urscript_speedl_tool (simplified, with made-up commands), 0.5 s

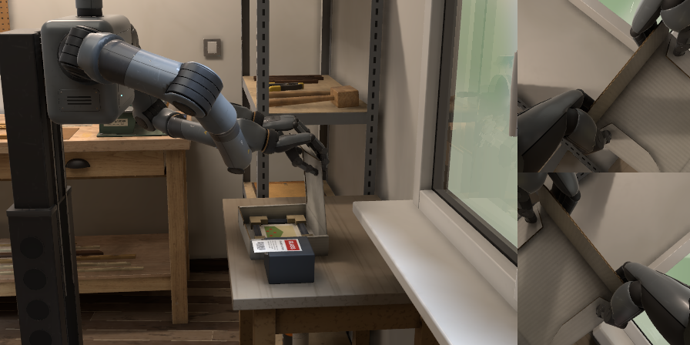R 152 470 1706, 61 79 -3, 76 -57 31, 4, tips 15 35 122, 24 57 123, 6 53 125, -13 53 121. L 122 465 1898, 59 79 18, -81 58 10, 3, tips 16 -38 121, 25 -59 123, 6 -56 124, -13 -55 121. Base. Camera 699, 0 27 96, 100 0 0

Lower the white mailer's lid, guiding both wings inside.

right: speedl(in_tool([0.011, -0.059, -0.022, -0.15, -0.08, 0.02]), a=5)
right: rq_move(255)
right: set_thumb([0.000, 0.000, 0.000])
right: set_index([0.000, 0.000, 0.000])
right: set_middle([0.000, 0.000, 0.000])
right: set_ring([0.000, 0.000, 0.000])
left: speedl(in_tool([0.010, 0.060, -0.023, 0.15, -0.04, 0.00]), a=5)
left: rq_move(255)
left: set_thumb([0.000, 0.000, 0.000])
left: set_index([0.000, 0.000, 0.000])
left: set_middle([0.000, 0.000, 0.000])
left: set_ring([0.000, 0.000, 0.000])
set_base([0.000, 0.000, 0.000])
